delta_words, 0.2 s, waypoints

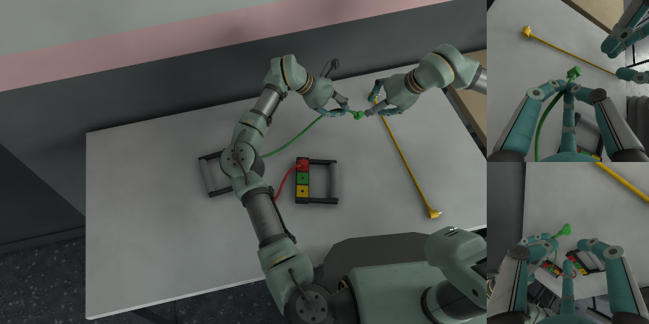R 311 855 658, -38 89 24, 14 31 -94, 35, tips 0 -25 147, 22 13 147, -22 13 146. L 235 902 695, 74 67 -2, 60 -67 -44, 2, tips 0 6 147, 11 -5 149, -9 -3 148. Base. Camera 1044, -6 86 50, 100 7 0

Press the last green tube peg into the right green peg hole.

R right 0 open 1t500500500i500500500m500500500 L right 0 tipaway 0 close 2t500494497i489505495m509503496 B500500500
